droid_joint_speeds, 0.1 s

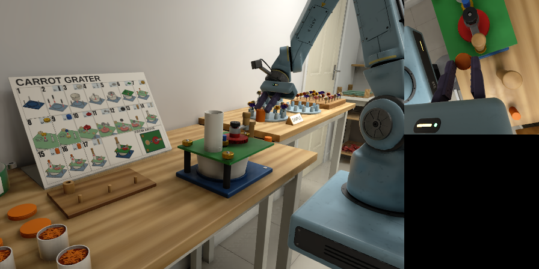R joints 31 17 6 131 30 70 18, 404 -25 184, 11 70 -71, 99 -16 -1, 26. Torso joints 508. Camera -3 691 328, 64 -72 -28, -75 -67 2

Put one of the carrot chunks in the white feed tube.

[-0.25, -0.50, 0.12, -0.20, -0.12, 0.38, 0.60, 0.67, 0.000]
